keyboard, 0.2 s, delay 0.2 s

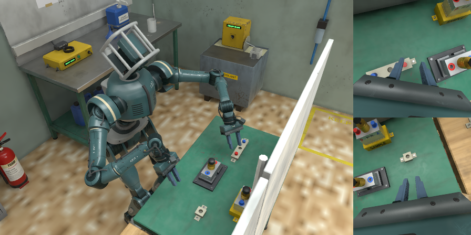R -31 1011 808, 40 87 -30, -61 0 -79, 18. L 275 1059 1073, 22 87 -44, -89 0 -45, 42. Base. Camera 2007, -2 63 78, 100 3 0

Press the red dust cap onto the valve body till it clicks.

L> d2 f8 w1
